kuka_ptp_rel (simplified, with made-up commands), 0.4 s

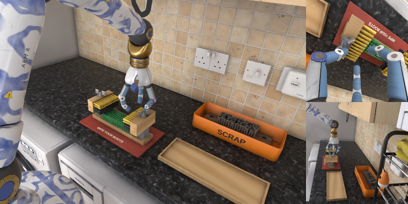R joints -19 26 -15 97 8 58 -90, 526 54 125, 0 0 -100, -1 100 0, 53, tips 0 -31 145, 31 18 146, -31 18 147. Torso joints 572. Base. Camera 25 -342 526, 71 48 -51, 59 -81 6

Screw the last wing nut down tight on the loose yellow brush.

PTP_REL {A1 0.75, A2 -3.43, A3 -0.31, A4 5.41, A5 -0.71, A6 -2.08, A7 -1.23}
GRIP(57.3)
SET_thumb({thumb_x 0.0, thumb_y -3.9, thumb_z 0.5})
